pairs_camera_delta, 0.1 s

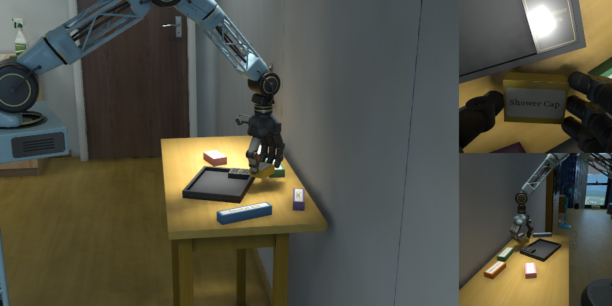R 110 36 2128, 0 95 31, 55 -26 79, 70, tips 0 -48 176, 30 45 178, 0 45 178, -30 45 178. Camera 780, 0 -95 -31

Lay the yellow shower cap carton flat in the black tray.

position x=-12 y=-1 z=+0 rotation rx=-0.5 ry=+8.5 rz=+2.8 grip=-15 thumb thumb_x=+0 thumb_y=+5 thumb_z=-1 index index_x=+0 index_y=-3 index_z=-1 middle middle_x=+0 middle_y=-3 middle_z=-1 ring ring_x=+0 ring_y=-3 ring_z=-1
